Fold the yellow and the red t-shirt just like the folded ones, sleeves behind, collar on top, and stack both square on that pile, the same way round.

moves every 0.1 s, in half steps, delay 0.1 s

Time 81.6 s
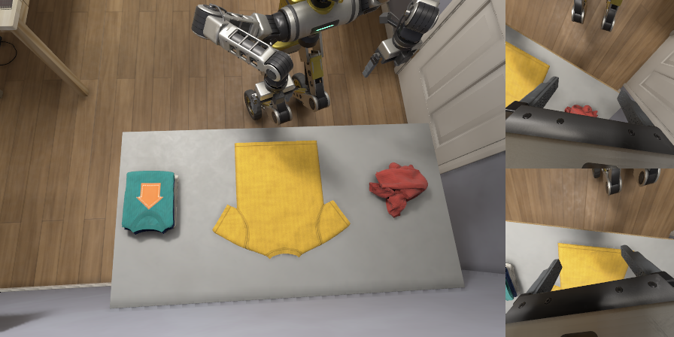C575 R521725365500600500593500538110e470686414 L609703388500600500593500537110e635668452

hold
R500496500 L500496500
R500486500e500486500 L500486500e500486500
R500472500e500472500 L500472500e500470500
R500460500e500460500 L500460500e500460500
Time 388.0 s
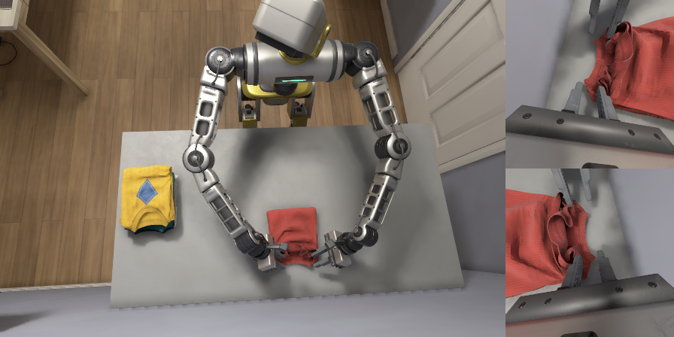C575 R533767235559574467505456410028e463716314 L561767236444574462496544590027e616714324

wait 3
R500500497497500500500 L502500496497500500500
R501500492496500498500 L502500490
R501500486494500500500 L500500484494498500500
R502500480492502499500 L500500482492498499500
R503500479492500499500 L502500480492500499500
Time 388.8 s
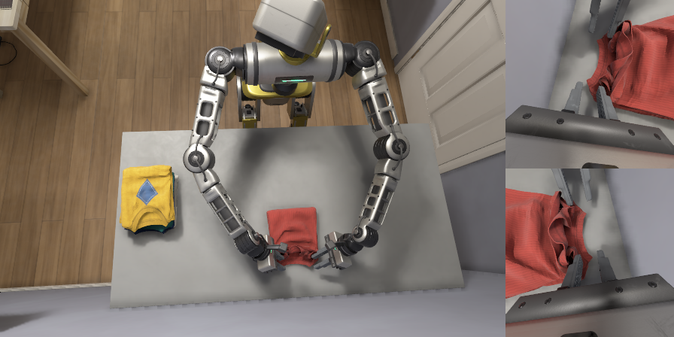C575 R533767232559573464504453412028e465716314 L561767234445573459496547588027e614715323

R502500480492500499500 L502500480493500501500
R500500484494500500500 L499498483494500500500
R500500487496500498500 L501498486496500498500
R502500493497500500500 L501498492497500500500
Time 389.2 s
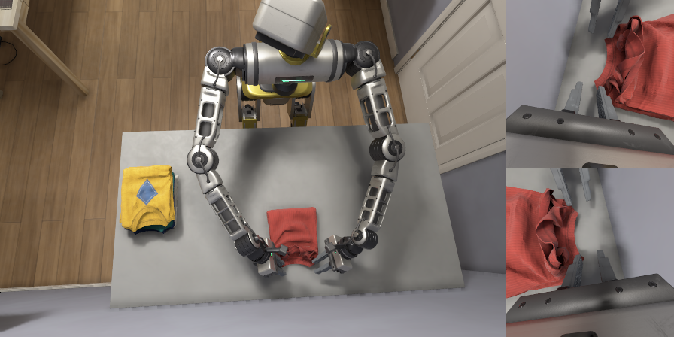C575 R533767229559570461504449414028e467717313 L561767230445571456496551586027e610715322

hold
R500498500
hold
hold
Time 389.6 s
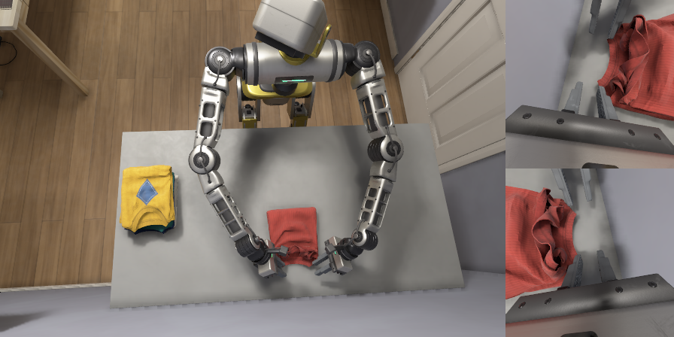C575 R533767228559570460504448415028e467717313 L561767229445570455496551586027e610715322

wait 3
R498488501503504500500 L503488503
R498472504507508502505 L508474506
R498456507511512504500 L515458508503500500500
R499450511515514506506 L517452511506500500500
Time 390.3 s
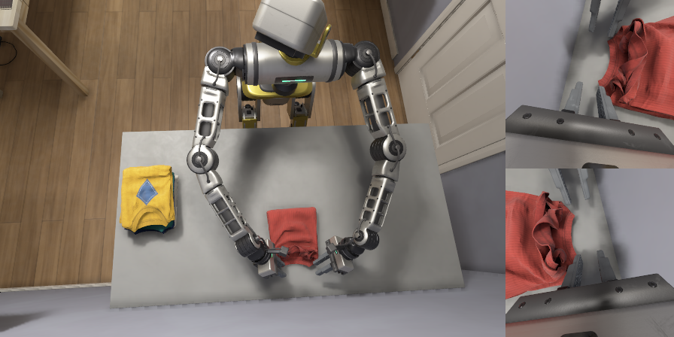C575 R533763229557572460501451413033e466713313 L562763230445570455496551586027e614713323

R496458514518520506500 L520452517508500501500
R496470517519524505505 L523462525510500499500e534468506
R500482518520524502500 L523468528511500501500
R503486519520524502506 L523472530511500501500
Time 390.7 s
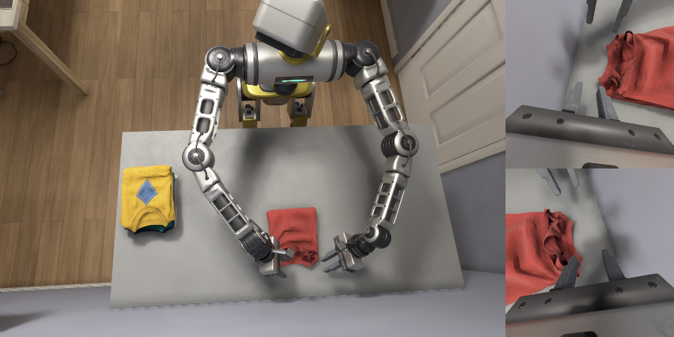C575 R532755232548579462489462408044e464706312 L567754234445573460496546589027e621706325

R504490520518526503500 L521478534511502501500
R507490520518526503506e509470495 L522482539511502501503
R507492520520526502500 L521484540513500500500
R508492522520526502506 L520484543513500500500
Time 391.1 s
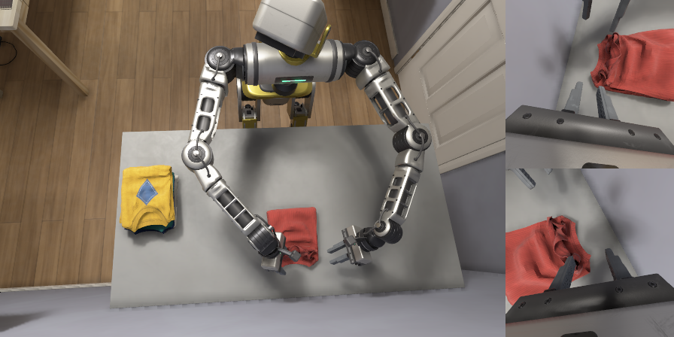C575 R533753236540584465472475407056e466700311 L572750242444576466496538592030e629704328

R508494522520524502500 L519484544511500501500
R510496521518524503506 L519486544511500501500
R510500521518526503500 L519488544511500501500
R510500521517526501505 L519488544511500501500e529486522
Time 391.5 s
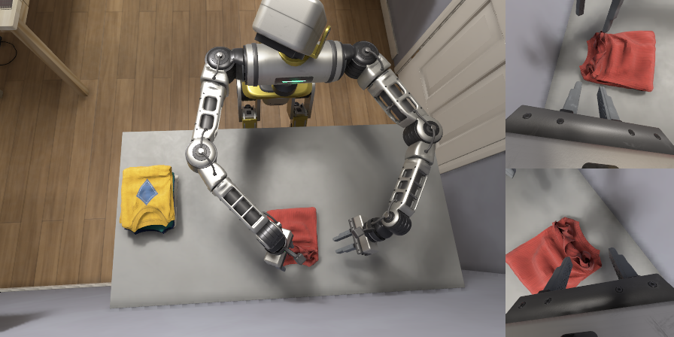C575 R535752240533590470455487412068e469697310 L576746251444578472495530595030e636701333

R510500521517526501500 L519488544511500501500e527484519
R508502522515526503506 L519488544511502501500e525486521
R508506522517528504500 L519492544511502501500
R511500519514528504505 L519488541508500501500
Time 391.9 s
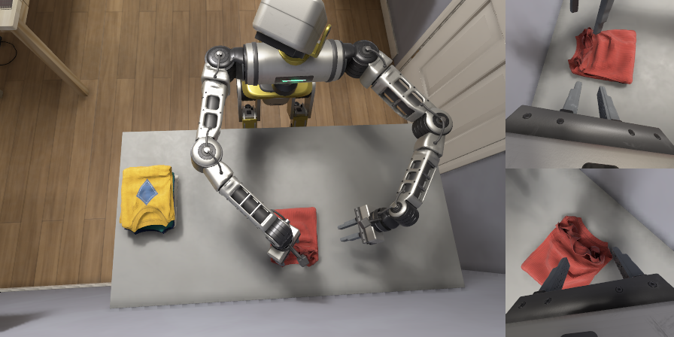C575 R537752245526593476439496421079e473695310 L580744260444580479496523597030e642698338

R511504519512528505500 L520490543508500501500
R510506521512528505506 L520490546508500501503
R508508519514528504500 L520490546508500501500
R511508519514528504505 L520490546508500501500
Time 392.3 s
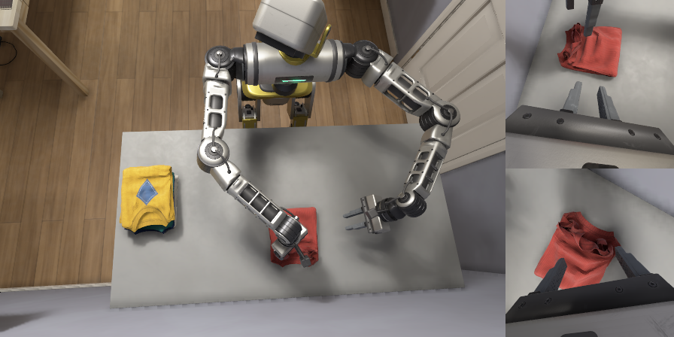C575 R539753249518596480424501436090e478694310 L584742270443581483495517598033e648697345

R511510519514528504500 L517492546510500499500
R511510519512528505506 L514492548508500501500
R510512518512528505500 L513492549508502501500
R510512518514528504504 L513492549508502501500
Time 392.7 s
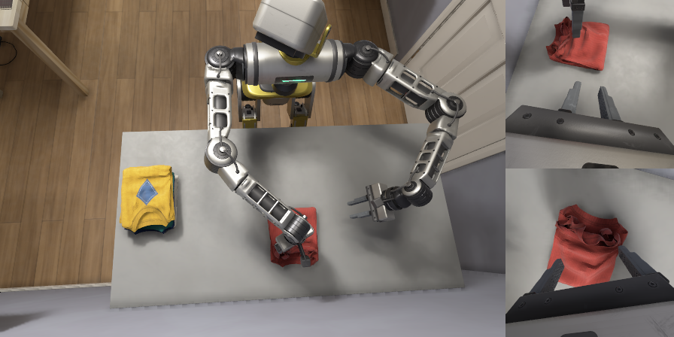C575 R542755253511598487412504453101e483694310 L588740280443581488495511599033e653697351

R510514515514528504500 L510494552508500501500
R509514514512528505500 L508494553507500499503
R509520514509528505500 L505494556507500499500
R506526510508530506504 L502494556507500499500
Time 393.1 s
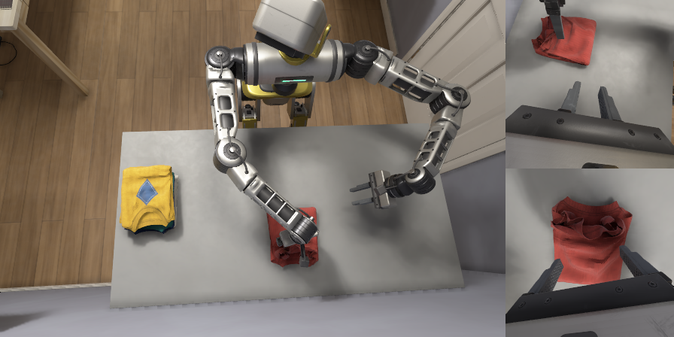C575 R544758257506600495404504473105e490696310 L590738291443582493495505600036e657696359

R505530509506528508500 L501496554506500500500
R506528508505522506500 L502496548504500502500
R504522505504516505500 L501498536504500502500
R503516503504512502500 L499498524
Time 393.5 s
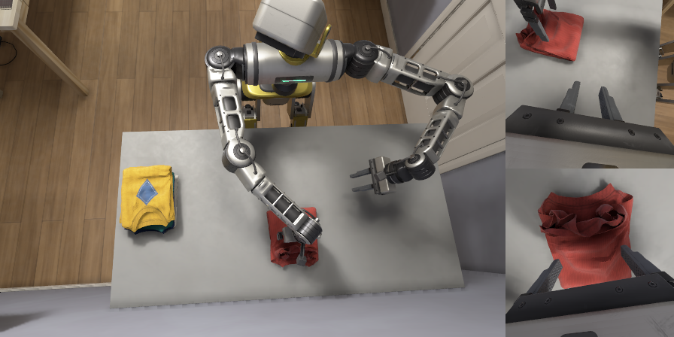C575 R545764259501600499400501492109e496699311 L590737302443582496495502600036e660696366

R501508502 L500500513503502500500
R501502502501502502500 Le500492503
L500500500
hold
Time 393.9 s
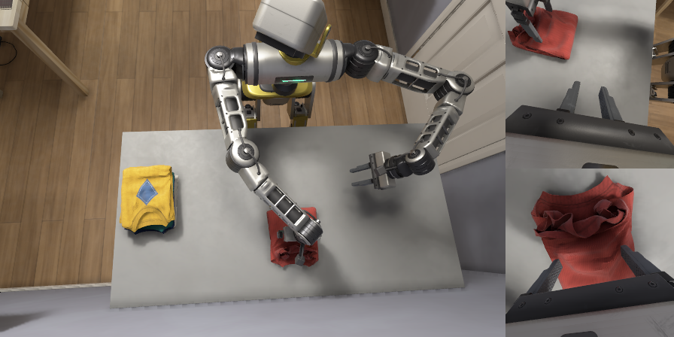C575 R545766259500600500400500496109e497700312 L590737304443582497496500600036e661695367

hold
R499512498
R499522498
R500528500499498498500
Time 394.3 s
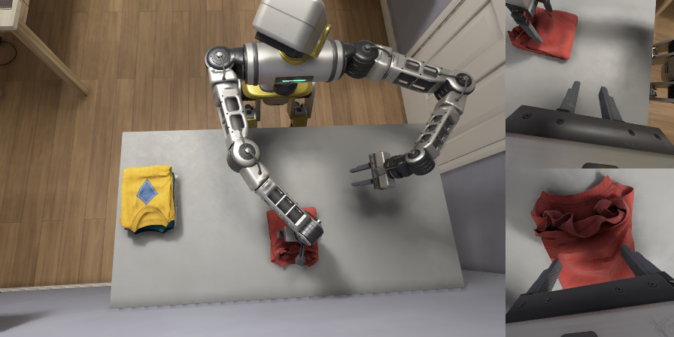C575 R545767259500600500400500496109e498702312 L590737304443582497496500600036e661695367

R500524500
R500514500
hold
hold
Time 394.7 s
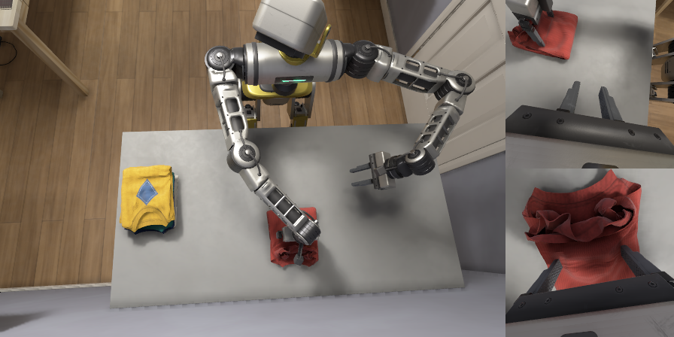C575 R545771259500600500400500495109e497703312 L590737304443582497496500600036e661695367

hold
hold
R500502500
hold
R500504500
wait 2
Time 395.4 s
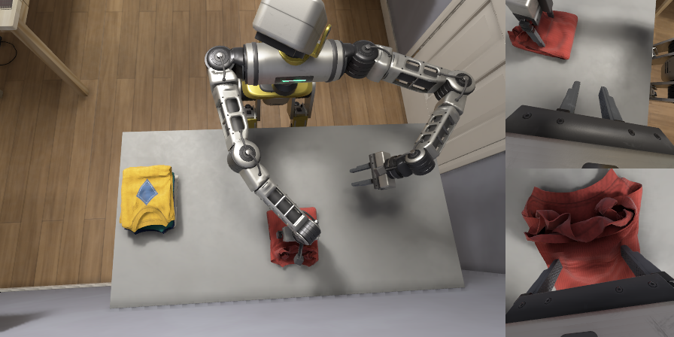C575 R545772259500600500400500495109e498704312 L590737304443582497496500600036e661695367

hold
R500502500
hold
R498504501501498502500
R495502504501492502500
R489502509500484500500
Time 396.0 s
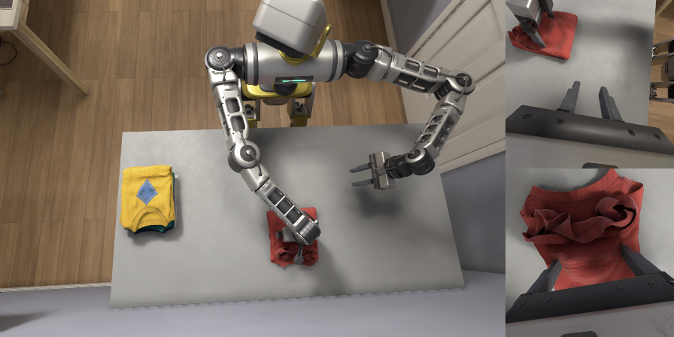C575 R545772259500600500400500493109e498704312 L590737304443582497496500600036e661695367

R485502513500478500500
R483502514502474499500
R483502517502470499500
R480504520500468500500
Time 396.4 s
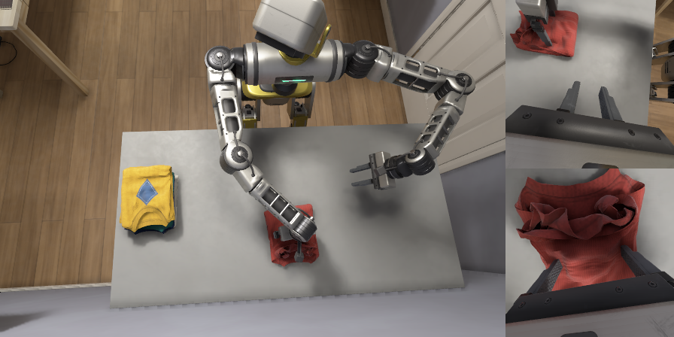C575 R541773262500600500403500474109e490702310 L590737304443582497496500600036e661695367

R478504521500468500500
R479504518500468500500
R479504518500468500500
R480504520500468500500
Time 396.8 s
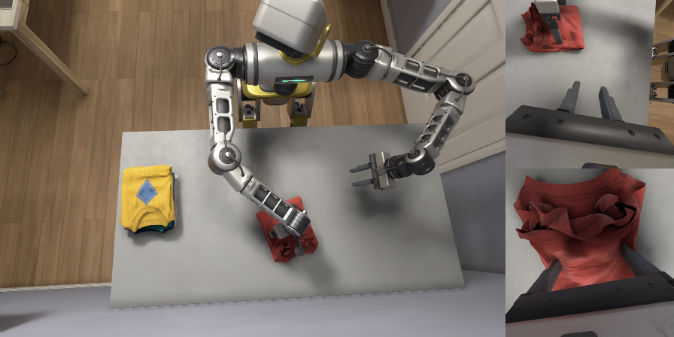C575 R537773266500600500412500452109e482701310 L590737304443582497496500600036e661695367

R480504520503468500500
R479504518503468500500
R479504518500468500500
R480504520500468500500
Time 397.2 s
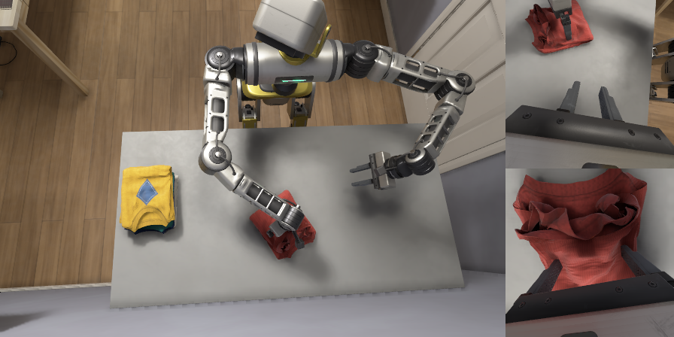C575 R533773270500600500426500433109e475700310 L590737304443582497496500600036e661695367

R480504520501468502500
R480504520503468500500
R478504521502468499500
R478504521500468500500
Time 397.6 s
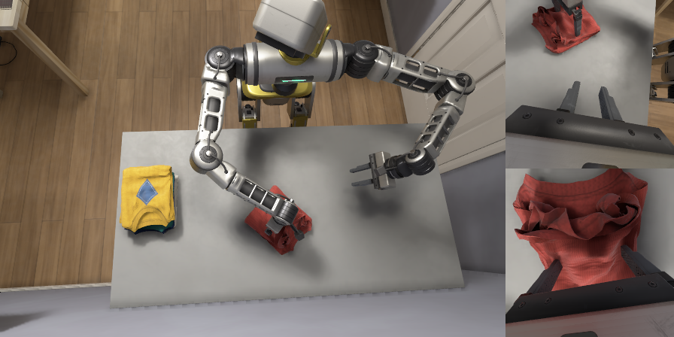C575 R529773274500600500444500417109e469699310 L590737304443582497496500600036e661695367

R479504518501468502500
R479504518503468500500
R478506521503466500500
R478506521501468502500
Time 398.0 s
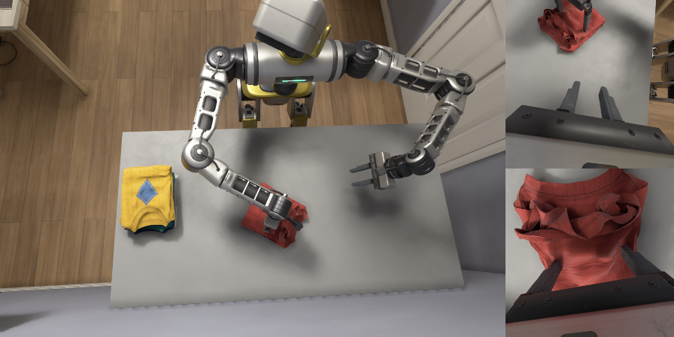C575 R524773278500600500466500406109e463699311 L590737304443582497496500600036e661695367

R478504521501468502500
R478506521503468500500
R477506519503468500500
R480506520501468502500
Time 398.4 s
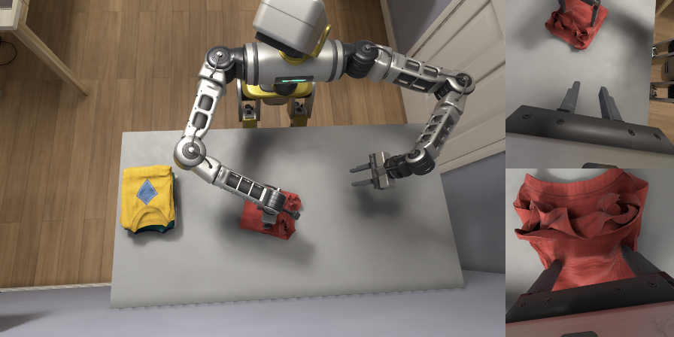C575 R520774282500600500489500401109e458698313 L590737304443582497496500600036e661695367

R478506521501468502500
R478504521503468500500
R478506521503468500500
R478506521501468502500
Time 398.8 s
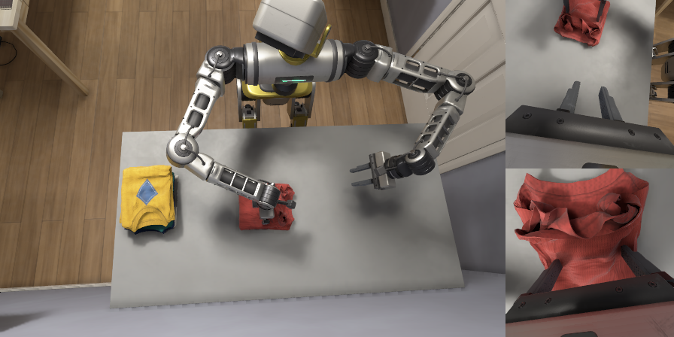C575 R516774286500600499513499401109e453698315 L590737304443582497496500600036e661695367

R478504521501466502500
R477504519503466500500
R479506518503468500500
R480506520501468502500
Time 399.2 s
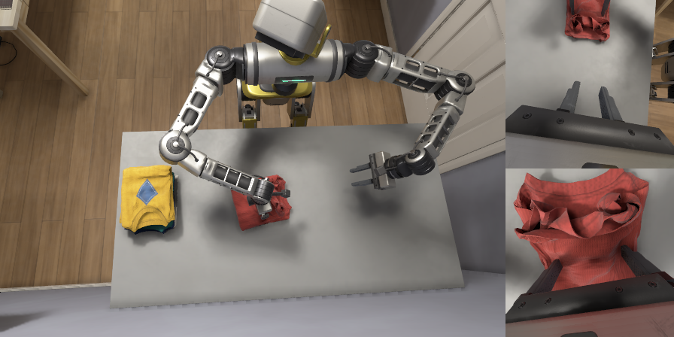C575 R511774290500600499536499407109e447697317 L590737304443582497496500600036e661695367

R478504521501468502500
R478506521501468502500
R477506519503468500500
R478506521503468500500
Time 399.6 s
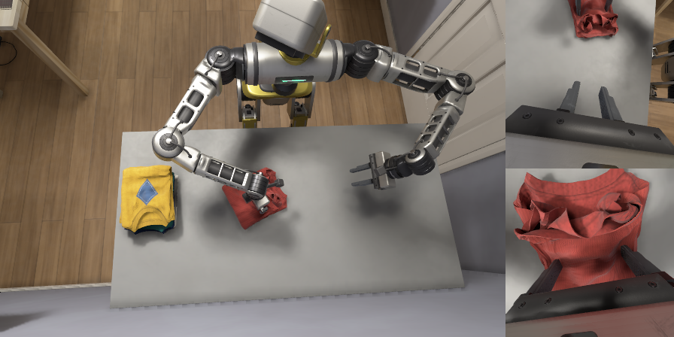C575 R507774294500600499557499418109e443697319 L590737304443582497496500600036e661695367

R478506521501468502500
R478506521501466502500
R477506519501466502500
R477504519501468502500
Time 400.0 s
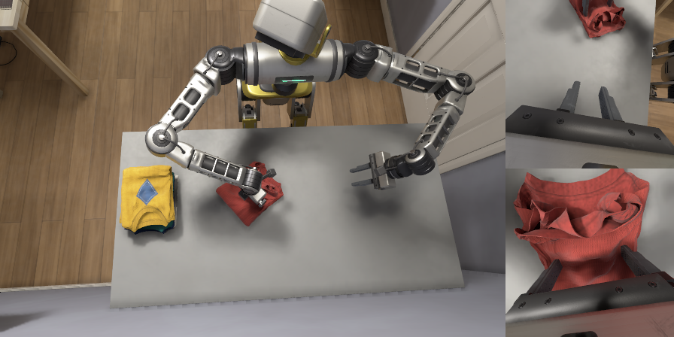C575 R503774298501600499575499434109e438697322 L590737304443582497496500600036e661695367

R478506521501468502500
R478506521503468503500
R477506519503468503500
R477506519501468502500
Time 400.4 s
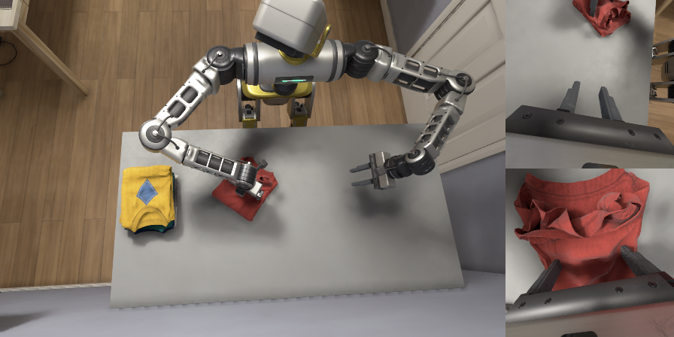C575 R499774302500600499589500454109e434696325 L590737304443582497496500600036e661695367

R477506519501466502500
R477506519501466502500
R477506519501468502500
R477506519501468502500
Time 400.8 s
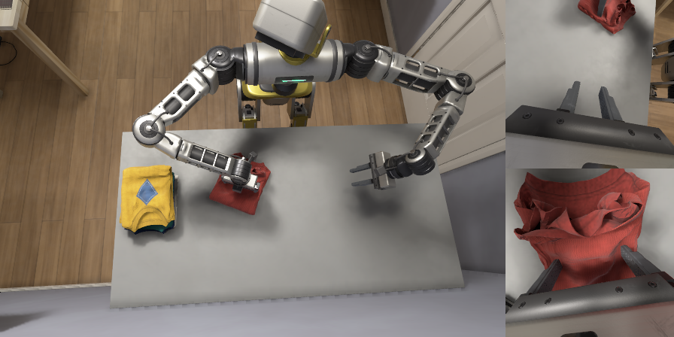C575 R495774306501600499597499477109e429696329 L590737304443582497496500600036e661695367

R477506519503468503500
R479506518503470503500
R480506517501474502500
R483506514501480502500
